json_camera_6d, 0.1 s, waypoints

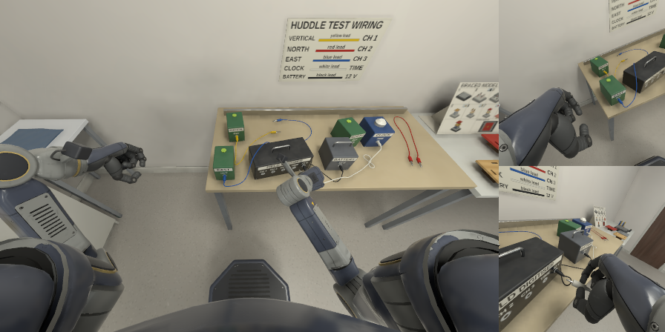R 220 45 668, 3 19 98, 90 -43 6, 0, tips 19 35 106, 20 56 108, 7 45 63, -10 44 55, -22 42 50. L -303 16 472, 34 54 77, 2 81 -58, 9, tips 18 -30 106, 18 -64 108, 6 -43 74, -10 -40 66, -22 -39 60. Base. Camera 700, 0 -58 -81
{"right": {"position": [0.220, 0.045, 0.668], "rotation": [-0.436, -0.882, 0.179, 0.900, -0.433, 0.055], "gripper": 0.000, "thumb": [0.019, 0.035, 0.106], "index": [0.020, 0.056, 0.108], "middle": [0.007, 0.045, 0.063], "ring": [-0.010, 0.044, 0.055], "little": [-0.022, 0.042, 0.050]}, "left": {"position": [-0.303, 0.016, 0.472], "rotation": [0.939, -0.214, -0.269, 0.018, 0.812, -0.583], "gripper": 0.009, "thumb": [0.018, -0.030, 0.106], "index": [0.018, -0.064, 0.108], "middle": [0.006, -0.043, 0.074], "ring": [-0.010, -0.040, 0.066], "little": [-0.022, -0.039, 0.060]}, "base": [0.000, 0.000, 0.000]}

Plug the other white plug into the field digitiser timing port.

{"right": {"position": [0.226, 0.049, 0.672], "rotation": [-0.435, -0.882, 0.182, 0.900, -0.431, 0.060], "gripper": 0.001, "thumb": [0.020, 0.043, 0.103], "index": [0.020, 0.048, 0.103], "middle": [0.007, 0.045, 0.062], "ring": [-0.010, 0.043, 0.055], "little": [-0.022, 0.042, 0.050]}, "left": {"position": [-0.304, 0.016, 0.472], "rotation": [0.939, -0.219, -0.267, 0.025, 0.814, -0.580], "gripper": 0.010, "thumb": [0.018, -0.030, 0.106], "index": [0.017, -0.064, 0.108], "middle": [0.006, -0.044, 0.073], "ring": [-0.010, -0.040, 0.066], "little": [-0.021, -0.039, 0.059]}, "base": [0.000, 0.001, 0.000]}
